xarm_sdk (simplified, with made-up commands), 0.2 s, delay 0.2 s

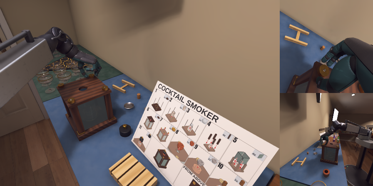R 789 357 1080, 1 0 -100, 89 -45 0, 34, tips 15 23 122, 24 72 123, 7 72 122, -9 31 78, -18 32 70. Base. Camera 366 -294 1457, 65 52 -56, 61 -79 -2
arm.set_servo_cartesian([788.6, 356.6, 1079.8, 179.7, -0.2, 63.4])
arm.set_gripper_position(312)
arm.move_thumb(14.9, 22.7, 122.0)
arm.move_index(24.0, 72.0, 122.8)
arm.move_middle(6.7, 71.9, 122.3)
arm.move_ring(-8.7, 31.5, 78.2)
arm.move_little(-18.2, 32.0, 69.9)
base.move(0.0, 0.0, 0.0)

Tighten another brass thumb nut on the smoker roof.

arm.set_servo_cartesian([790.4, 356.5, 1079.4, 179.9, -0.1, 75.5])
arm.set_gripper_position(315)
arm.move_thumb(14.7, 22.9, 122.0)
arm.move_index(24.0, 71.9, 122.8)
arm.move_middle(6.7, 71.8, 122.3)
arm.move_ring(-8.7, 31.4, 77.8)
arm.move_little(-18.1, 32.2, 70.5)
base.move(-0.1, -0.1, 0.0)
